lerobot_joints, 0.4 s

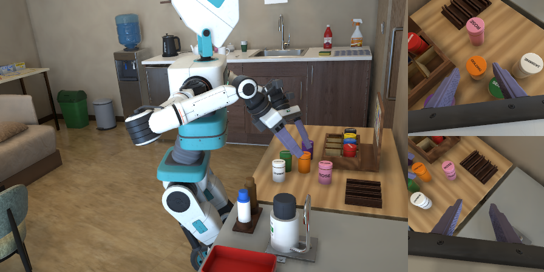R joints 95 111 -77 132 -81 69 2, 371 -395 1011, 54 20 -82, 34 -94 0, 60. L joints 59 12 -70 113 -137 83 37, 429 -111 890, 37 -45 -81, -77 -64 0, 73. Torso joints 325. Base. Camera 262 -1449 1459, -14 93 -35, 99 12 -8
{"right_j1.pos": 94.6, "right_j2.pos": 111.4, "right_j3.pos": -76.8, "right_j4.pos": 132.4, "right_j5.pos": -80.6, "right_j6.pos": 68.9, "right_j7.pos": 2.3, "right_grip.pos": 47, "left_j1.pos": 59.4, "left_j2.pos": 12.1, "left_j3.pos": -70.5, "left_j4.pos": 112.6, "left_j5.pos": -136.8, "left_j6.pos": 83.1, "left_j7.pos": 37.5, "left_grip.pos": 57, "t1.pos": 324.6, "forward.pos": 0.0, "left.pos": 0.0, "turn_left.pos": 0.0}

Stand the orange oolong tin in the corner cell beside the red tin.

{"right_j1.pos": 94.6, "right_j2.pos": 111.4, "right_j3.pos": -76.7, "right_j4.pos": 132.4, "right_j5.pos": -80.6, "right_j6.pos": 68.9, "right_j7.pos": 2.3, "right_grip.pos": 47, "left_j1.pos": 58.0, "left_j2.pos": 10.8, "left_j3.pos": -72.2, "left_j4.pos": 108.5, "left_j5.pos": -138.9, "left_j6.pos": 79.7, "left_j7.pos": 36.2, "left_grip.pos": 57, "t1.pos": 324.6, "forward.pos": 0.0, "left.pos": 0.0, "turn_left.pos": 0.0}
